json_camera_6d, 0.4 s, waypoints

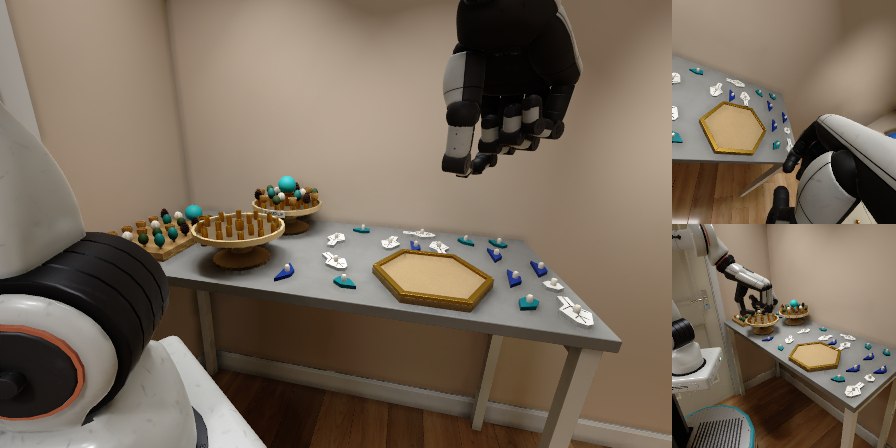R 168 -57 385, -3 95 32, 70 -21 68, 11, tips 24 43 154, 25 88 156, 9 61 105, -14 57 93, -30 56 84. Base. Camera 361, 3 -95 -32
{"arm": {"position": [0.168, -0.057, 0.385], "rotation": [-0.713, -0.242, 0.658, 0.700, -0.206, 0.684], "gripper": 0.011, "thumb": [0.024, 0.043, 0.154], "index": [0.025, 0.088, 0.156], "middle": [0.009, 0.061, 0.105], "ring": [-0.014, 0.057, 0.093], "little": [-0.030, 0.056, 0.084]}, "base": [0.000, 0.000, 0.000]}

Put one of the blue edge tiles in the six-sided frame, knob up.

{"arm": {"position": [0.152, -0.069, 0.529], "rotation": [-0.725, -0.241, 0.645, 0.688, -0.221, 0.691], "gripper": 0.010, "thumb": [0.024, 0.044, 0.155], "index": [0.025, 0.089, 0.157], "middle": [0.009, 0.062, 0.105], "ring": [-0.015, 0.058, 0.094], "little": [-0.029, 0.056, 0.085]}, "base": [0.000, 0.000, 0.000]}
